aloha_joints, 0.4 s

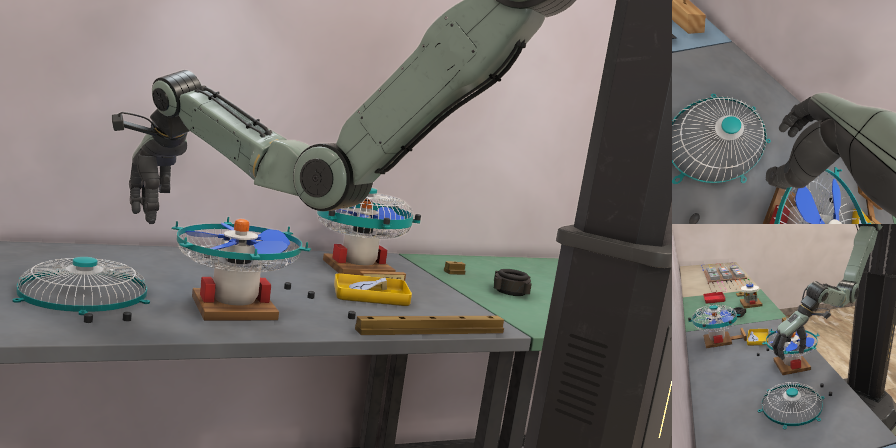R joints -10 34 78 -20 -81 32, 777 63 178, -2 -1 -100, 91 -42 -1, 69, tips 19 13 149, 31 99 150, 8 102 150, -13 48 79. Torso joints 722. Base. Camera -369 885 466, 62 -76 -20, -75 -65 12
[-0.167, 0.590, 1.355, -0.351, -1.415, 0.550, 0.60, 0.019, 0.013, 0.149, 0.031, 0.099, 0.150, 0.008, 0.102, 0.150, -0.013, 0.048, 0.079, 0.722, 0.000, 0.000, 0.000]

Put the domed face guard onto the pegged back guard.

[-0.176, 0.714, 0.995, -0.245, -1.110, 0.416, 0.59, 0.019, 0.013, 0.149, 0.031, 0.099, 0.150, 0.008, 0.100, 0.150, -0.013, 0.048, 0.079, 0.721, 0.000, 0.000, -0.001]
